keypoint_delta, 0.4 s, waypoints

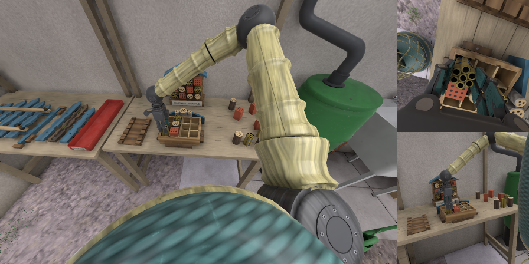R -215 608 565, 0 100 0, 7 0 100, 46. Head -26 49. Camera 737, 0 76 65, 100 0 0

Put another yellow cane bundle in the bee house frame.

R501527500500500505499500494 E500500
